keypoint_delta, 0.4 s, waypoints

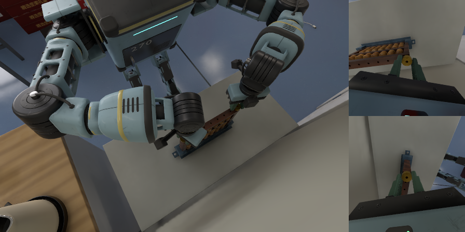R 25 577 165, 0 100 0, -78 0 62, 25. L 216 578 281, 0 100 -1, 99 0 17, 26. Base. Camera 1595, -1 92 39, 100 1 0

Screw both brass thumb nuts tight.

R500500500474500510526500490 L499500499476499489527500514 B500500500
